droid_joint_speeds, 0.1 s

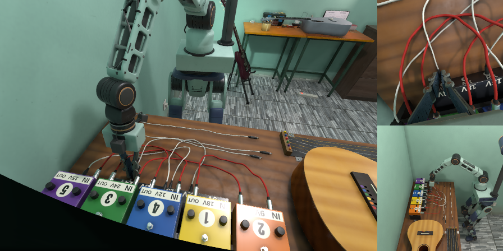R joints 14 54 -6 85 11 32 -21, 609 -181 35, 15 -2 -99, 9 100 -1, 9. Torso joints 396. Base. Camera 908 25 545, -72 -6 -69, -9 100 1

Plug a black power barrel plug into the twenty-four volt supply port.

[-0.01, 0.05, -0.01, -0.10, 0.00, 0.06, 0.02, 1.00, 0.000, 0.000, 0.000, 0.00]
